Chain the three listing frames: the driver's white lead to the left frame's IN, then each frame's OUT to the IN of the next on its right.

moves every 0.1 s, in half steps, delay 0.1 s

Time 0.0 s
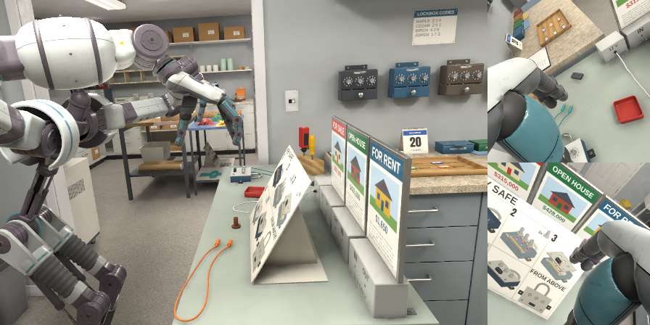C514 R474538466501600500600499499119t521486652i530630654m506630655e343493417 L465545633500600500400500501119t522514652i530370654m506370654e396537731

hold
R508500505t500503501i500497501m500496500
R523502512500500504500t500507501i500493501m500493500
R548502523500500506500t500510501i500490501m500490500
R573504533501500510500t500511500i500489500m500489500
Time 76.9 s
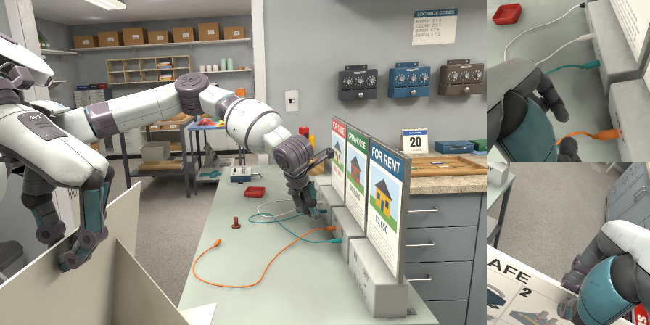C514 R445546344488599502598512482000t521544652i530560653m506562654e344544289 L544608497532594486523478405011t524464633i526419635m509446590e455515550

L403474485509462504500m500500502e494468492
L401478485509462506500e496476493
L403478483506460508500e496478493
L403486483506460508500
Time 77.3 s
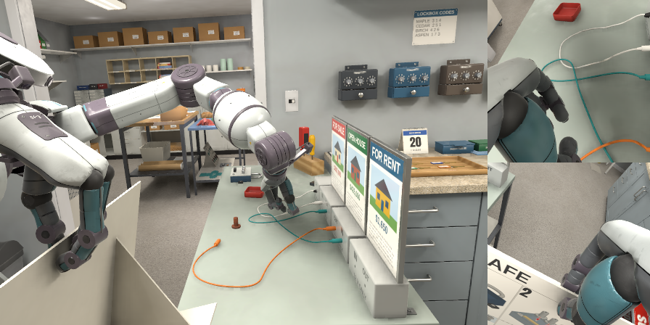C514 R445546343488599502598512482000t521544652i530560653m506562654e344544289 L524603495533594500547483413012t524464633i526419635m509446593e453508550

L406490482508462508500
L407496483508462508500
L412504482506460508500
L416514483506460508500
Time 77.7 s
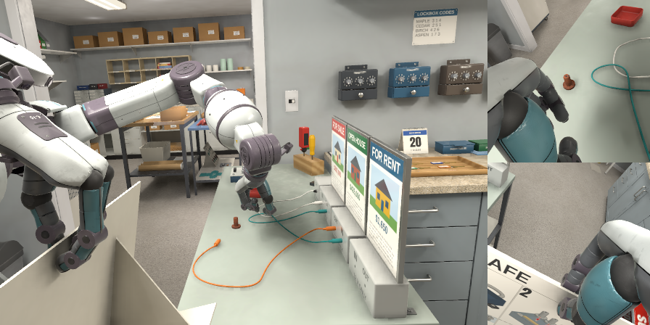C514 R445546343488599502598512482000t521544652i530560653m506562654e344544289 L505601492528595513569489429012t524464633i526419635m509446593e453506549

L419522486506460508500e506512493
L425530487504462507500e508518492
L429538486504462507500e507520496
L431546487504460507500
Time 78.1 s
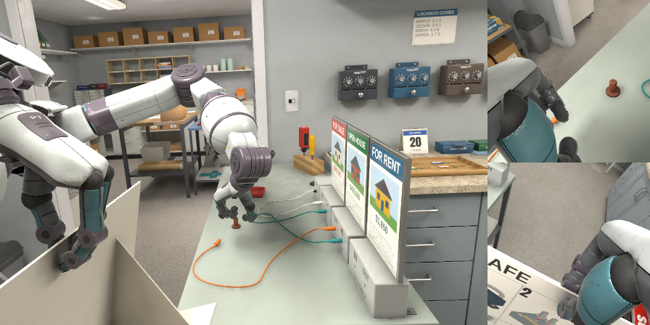C514 R445546343488599502598512482000t521544652i530560653m506562654e344544289 L488606489521595523586494449012t524464633i526419635m509446593e454508548

L435550489502460507500
L440548491502464507500
L448542493500470506500
L462532494501476504500
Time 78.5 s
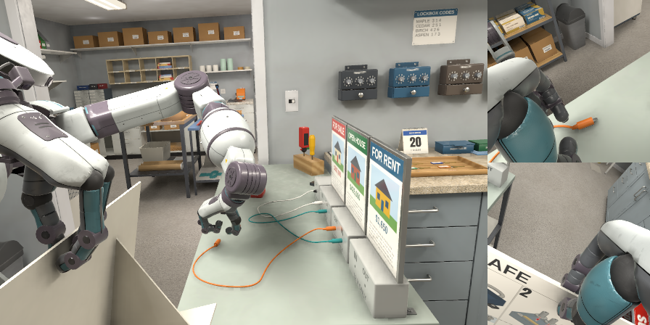C514 R445546344488599502598512482000t521544652i530560653m506562654e344544289 L475615488510595529596498473012t524464633i526419635m509446593e455514548

L474524496499482504500
L486514498
L496504501500496502500
L500500500
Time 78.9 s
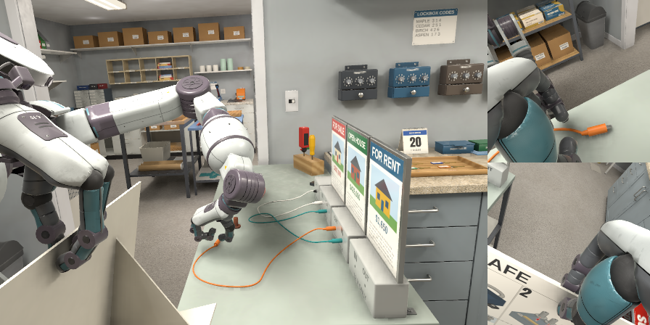C514 R445546343488599502598512482000t521544652i530560653m506562654e344544289 L471620487506595530598500483012t524464633i526419635m509446593e456518550

hold
hold
L500506515500508500500
L500512531500514500500
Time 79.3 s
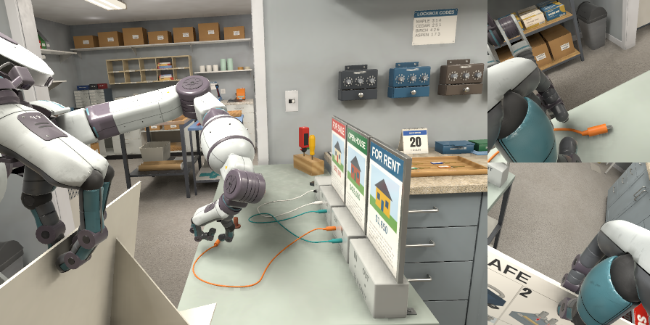C514 R445546343488599502598512482000t521544652i530560653m506562654e344544289 L471620487505595530599500483012t524464633i526419635m509446593e456518550

L500524541500518500500
L500534539498518500500e497506514
L499534527500512500500
L500526515
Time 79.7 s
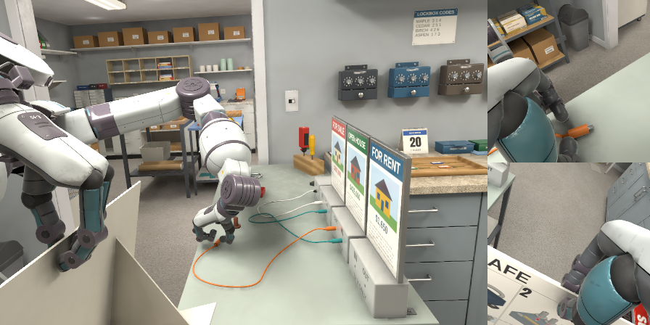C514 R445546344488599502598512482000t521544652i530560653m506562654e344544289 L471625495509595529596500471012t524464633i526419635m509446593e455519553

L499516504500502500500
L500510500
L500504500
hold
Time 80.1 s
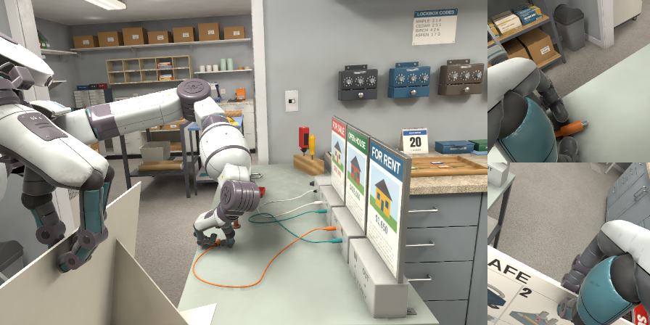C514 R445546343488599502598512482000t521544652i530560653m506562654e344544289 L471628495509595529595500470012t524464633i526419635m509446593e455520553

hold
hold
L500502500
hold
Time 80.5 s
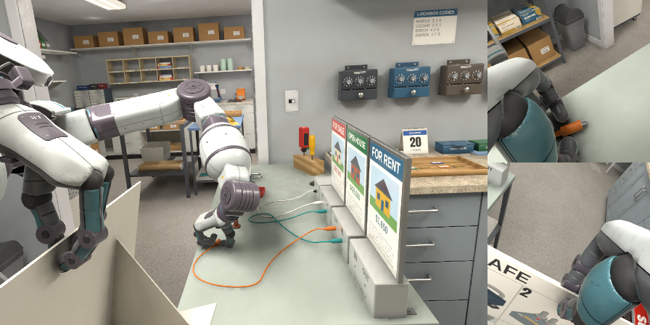C514 R445546343488599502598512482000t521544652i530560653m506562654e344544289 L471628496509595529595500470012t524464633i526419635m509446593e455521553

L500504500
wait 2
Lt500501501
hold
Lt500497501i500503500
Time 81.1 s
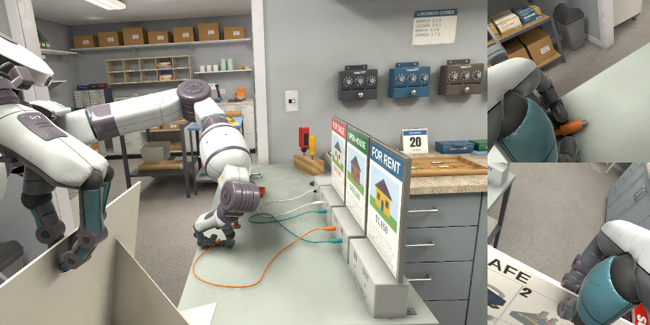C514 R445546343488599502598512482000t521544652i530560653m506562654e344544289 L471629495509595529595500470012t524464633i526419635m509446593e455521553

Rt504529488i499480490 Lt500496500i500505500
Lt500496500
Li501505500
Li501505500
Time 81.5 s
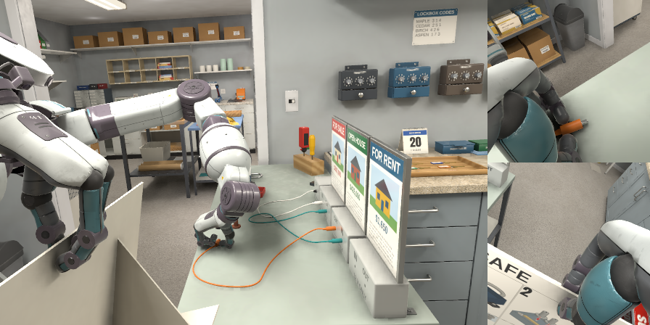C514 R445546343488599502598512482000t521544652i529560653m506562653e344544289 L471629495509595529595500470006t525461633i526424635m509446593e455521553

Lt499498500
Lt499497500i500505500
Lt499497500i500505500
Lt500496500i500505500
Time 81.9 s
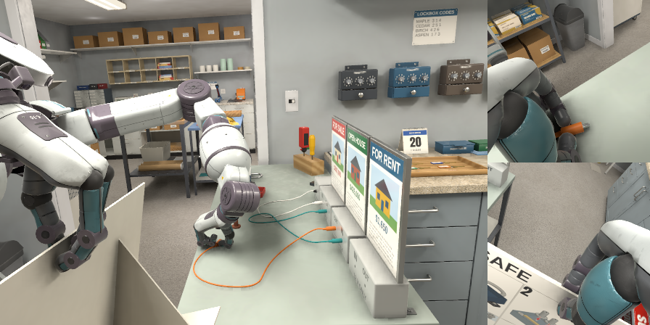C514 R445546343488599502598512482000t521544652i528560653m506562653e344544289 L471629495509595529595500470001t524459633i527429635m509446593e455521553

Lt501498499i501503498
Lt501490495i502509494m500500497
Lt502483491i503516489m500501496
Lt502481490i503517489
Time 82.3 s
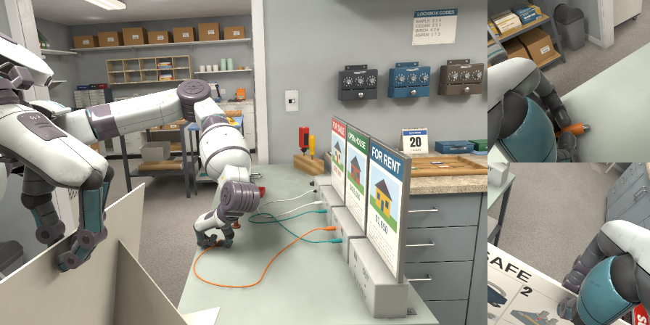C514 R445546343488599502598512482000t521544652i528560653m506562653e344544289 L471629495509595529595500470000t524457632i528431635m509446591e455521553

Lt502483493i502515492m500500496
Lt502487495i500511495m500500496
L500498500t501491497i499508497m500500496
L500484498499504498500t502490495i500510495m500500496
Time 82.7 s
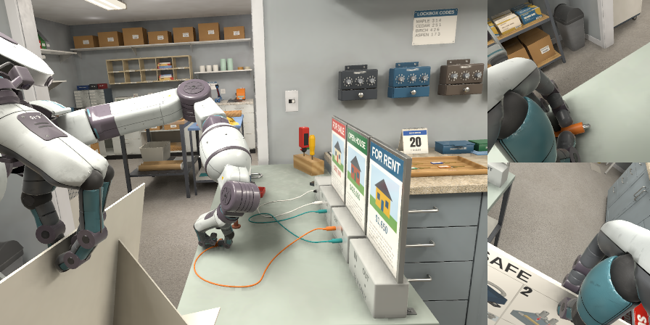C514 R445546343488599502598512482000t521544652i528560653m506562653e344544289 L471629495509595529595500470000t524457633i529431635m509446586e455521553

L505464495499510496500m500500496
L520442485496520491500t502491496i502508496m500500496
L536430472493526488500m500500497
L554430460491532487500m500499497
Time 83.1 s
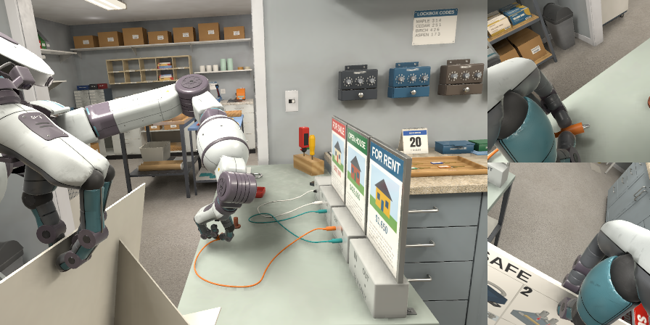C514 R445546344488599502598512482000t521544652i528560653m506562653e344544289 L474621493516595526592495461000t524457633i528431635m509446581e454516553

L564438452489534487500e497454472
L571448448489536487500t502490495i501509494m500498499
L574454447487536486500t502488494i501511493
L575460449486536488500t502486493i502513492
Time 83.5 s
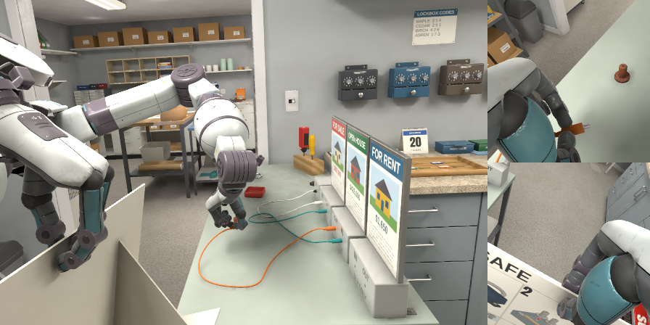C514 R445546343488599502598512482000t521544652i528560653m506562653e344544289 L488608483529595513579484441000t524457633i528431635m509445579e454508548

L574466451486536488500t503484492i503515491
L574472451485536488500t503482491i503516490
L576480451485536488500t503480489i503518488
L574488453485536488500i502518488e503498486
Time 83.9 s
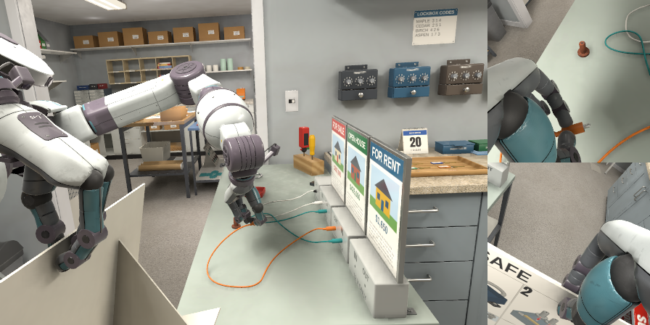C514 R445546343488599502598512482000t521544652i528560653m506562653e344544289 L503602472537593495561472426000t525456633i529431635m509444579e454506544

L572498452483536487500
L568506453480534489500
L565516455480534489500
L565524457480534489500
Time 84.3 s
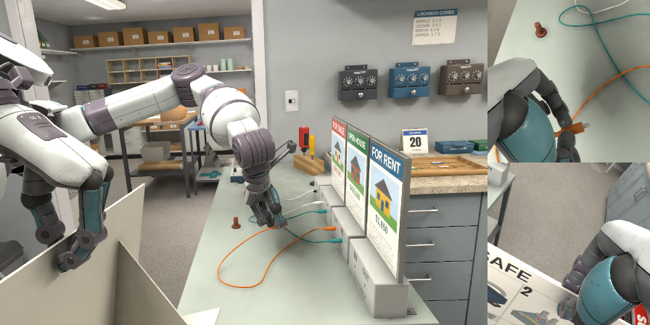C514 R445546343488599502598512482000t521544652i528560653m506562653e344544289 L517601461539589476539460417000t524456633i528431635m509444579e455507542

L563532456480534491500
L561538456477534492500
L559540455477534492500
L552540460477530492500
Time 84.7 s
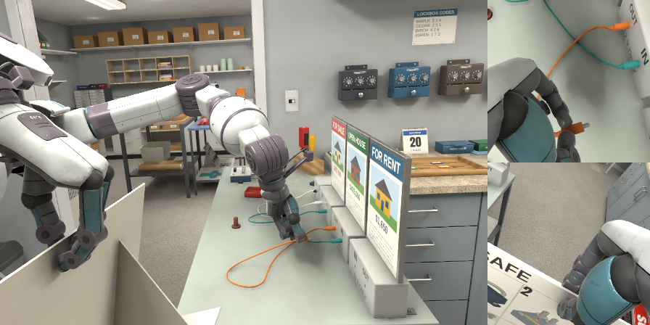C514 R445546343488599502598512482000t521544652i528560653m506562653e344544289 L530607451535582455517447417000t524456633i528431635m509444579e457515542

L544536466479526495500e507544504
L535528476484520496500
L525520484488514497500
L513510491
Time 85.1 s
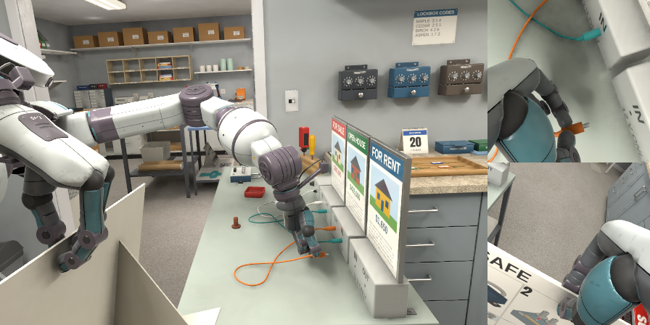C514 R445546344488599502598512482000t521544652i528560653m506562653e344545289 L538613444528575441501438422000t524456633i528431635m509444579e459524542

hold
Lt504482490i503517490m500500499
Lt503486493i502513493
Rt503529487 Lt503490495i502509495m500499498
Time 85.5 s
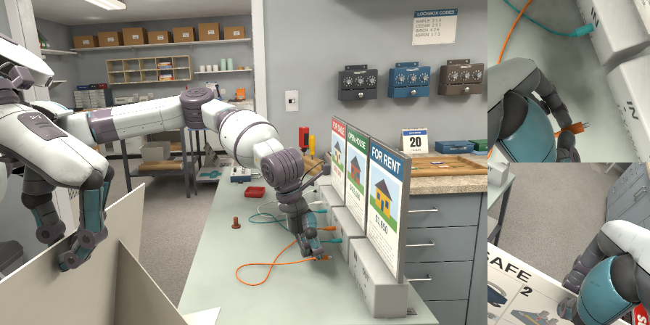C514 R445546344488599502598512482000t521544652i528560653m506562653e344544289 L539614443527574438500436423000t524456633i527431635m509444578e459526542

Lt502492496i501508496
L504506499
L513514497500500502500m500501501
L526522496499498504500
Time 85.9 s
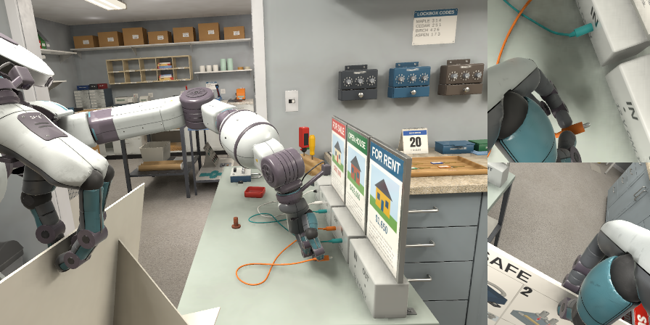C514 R445546344488599502598512482000t521544652i528560653m506562653e344544289 L540614443527574438500436423000t525457633i528431635m509443577e459526542

L540528496499498506500
L545526495500498506500
L544518497t502489495i502510495
L538510497500498500500t502487493i502512493
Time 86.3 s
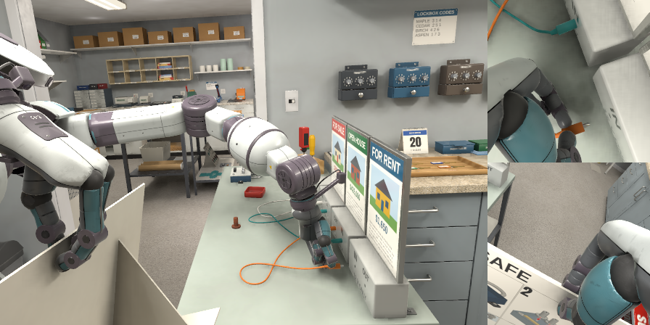C514 R445546344488599502598512482000t521544652i528560653m506561653e344544289 L547619442525575439504436423000t525457633i527431635m509444578e461532536

L531504500t503485492i503513492
L523502500t502487493i502512493
L516500500t502488494i501511494
L509500498500500500500t502491496i497508496
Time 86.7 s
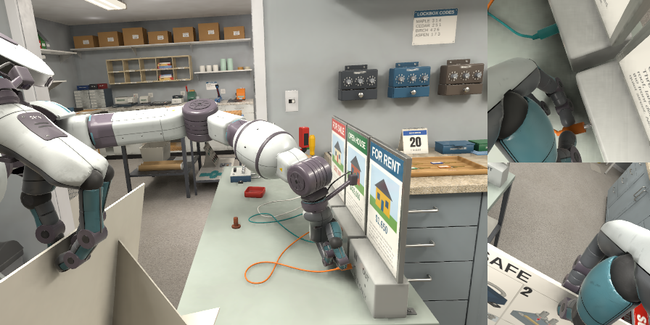C514 R445546344488599502598512482000t521544652i528560653m506561653e344544289 L553620442525575439504436423000t525456633i530431635m509444578e462535531

Li501508496
Lt503489495i502510495
Lt503487493i502512493
Lt503485492i503514492
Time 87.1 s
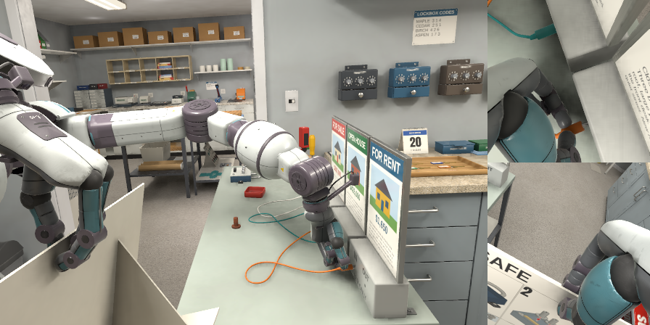C514 R445546344488599502598512482000t521544652i528560653m506561653e344544289 L554620441525575439504436423000t525456633i528431635m509444578e462536531

L504500501t503482491i503516490
L510500501t504480489i504518488
L513498499
L515496500t504479489i503520488
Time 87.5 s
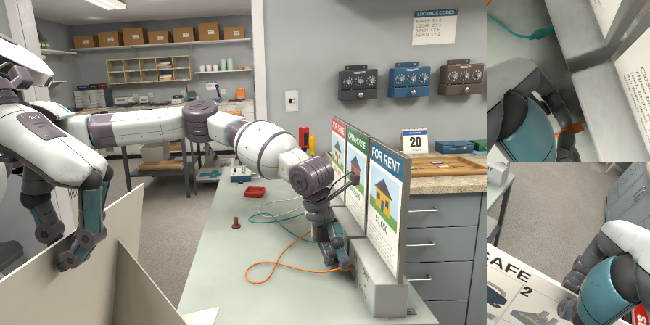C514 R445546344488599502598512482000t521544652i528560653m506561653e344544289 L554620441525575439504436423000t524456632i528431635m509444578e462536530

L514496502
hold
L512496501
L514496502
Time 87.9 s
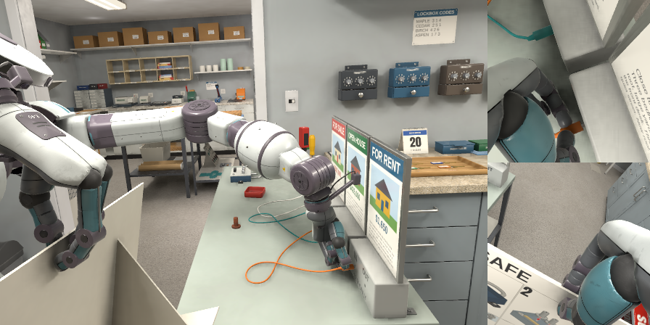C514 R445546344488599502598512482000t521544652i528560653m506561653e344544289 L555620441525575439504436423000t524455633i528431636m509444578e462536529

hold
L515498500
Lt504481489i504521487
hold
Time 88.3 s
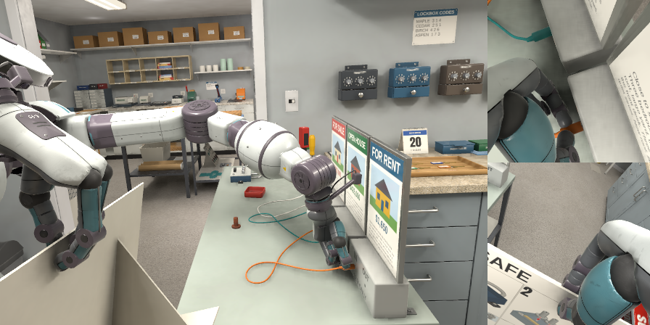C514 R445546344488599502598512482000t521544652i528560653m506561653e344544289 L556619442525575439504436424000t524455633i528431636m509444578e462536529

L509498498
hold
hold
hold
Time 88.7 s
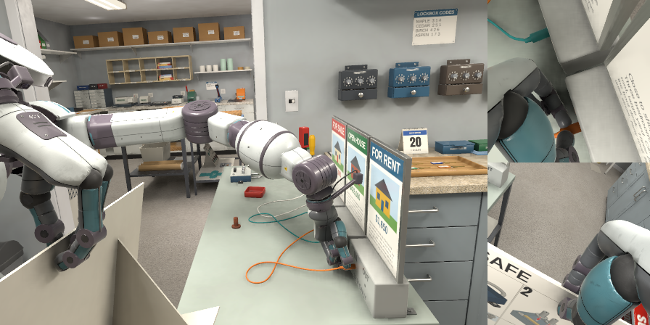C514 R445546344488599502598512482000t521544652i528560653m506561653e344544289 L556619442525575439504436423000t523455633i527431636m509444578e462536529

L498502501
L495502503
hold
L496500501t503482490i504518488
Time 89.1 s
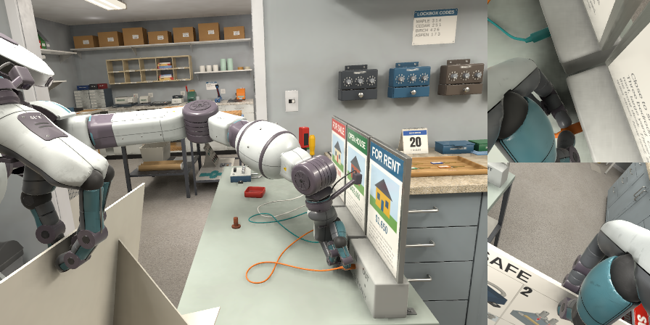C514 R445546343488599502598512482000t521544652i528560653m506561653e344544289 L556620442525575438504436424000t524456633i527431636m509444578e462536530

Lt503480489i504520487
hold
hold
Lt501489495i502511494
L498498501t499500500i499500500
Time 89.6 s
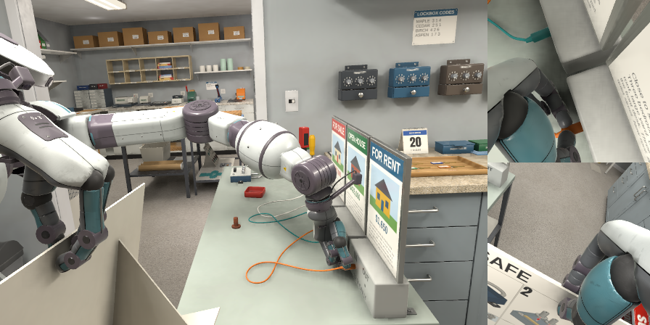C514 R445546343488599502598512482000t521544652i528560653m506561653e344544289 L556620442525575438504436423000t524456633i528431636m509444578e462536530

Lt500501500i499500500
L498496501i499499500
Rt502529488i500480489m501491495 L495496503t500501499
L495492505i500499499
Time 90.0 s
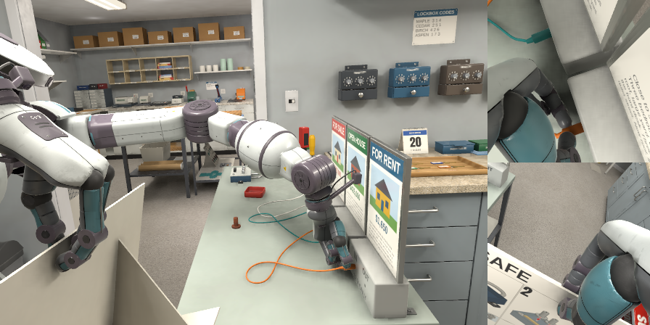C514 R445546344488599502598512482000t521544652i528560653m506561653e344544289 L555619442525575439504436423000t524458634i527430636m509444578e462536530

L494486509t500505500i499495499m500500501
L488476514t500508500i499490499m500501507
Ri499481490 L474458528t500508501i499490500
L458442543t500504500m500500507
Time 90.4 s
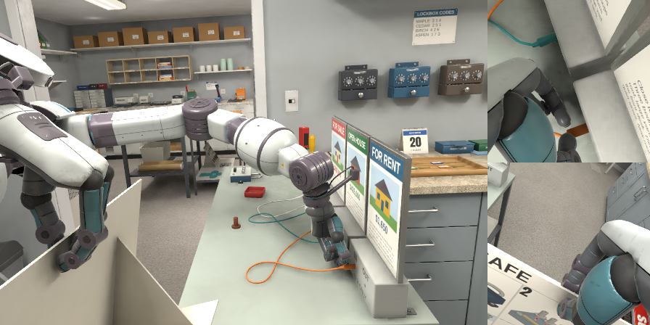C514 R445546343488599502598512482000t521544652i530560653m506562654e344544289 L554617444525575439504436423006t524461633i527425635m509445580e462534533

L441434555502500500500m500500507
L425440557t500499500m499500507
Re504498501 L419448558e465450590
L418454555m500500503e459452589
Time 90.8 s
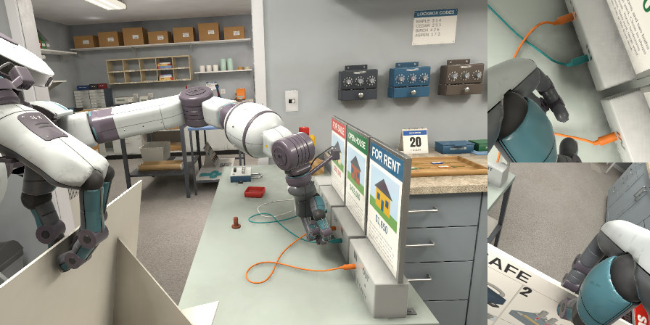C514 R445546344488599502598512482000t521544652i529560653m506562654e344544289 L543605453526575439504436423013t524465633i526418636m509445590e457524548

L423462551
L433468543500502502500
L451480531
L468486521
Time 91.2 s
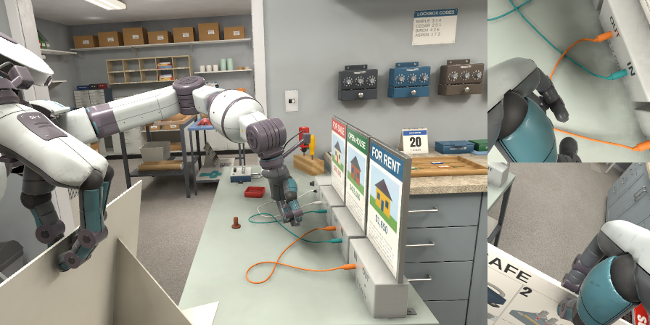C514 R445546344488599502598512482000t521544652i529560653m506562654e344544289 L528597464526575439504436423012t524465633i526418636m509446593e450516564

L485492511500500502500
hold
hold
hold
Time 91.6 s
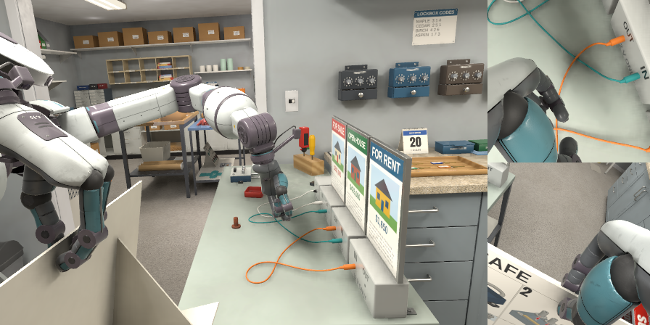C514 R445546343488599502598512482000t521544652i529560653m506562654e344544289 L524595466526575439504436423012t524465633i526418636m509446593e447515569

B501501501
L498500500 B505505504
B510512509
B515519514
